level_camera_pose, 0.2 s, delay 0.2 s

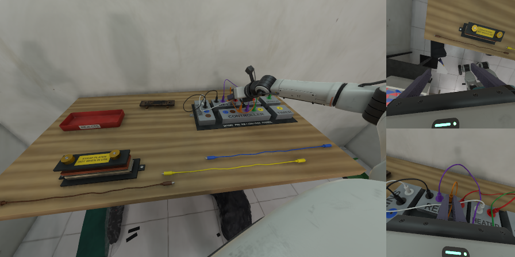R 211 375 688, -24 60 77, 96 2 29, 11. L -449 153 60, 0 100 0, 88 0 48, 128. Base. Head -29 42. Camera 440, 0 66 75, 100 0 0
R553594422476560577596502529011 L388538265500600500588500548128 B500500500 E500500

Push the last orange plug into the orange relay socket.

R554599422476562575596501529000
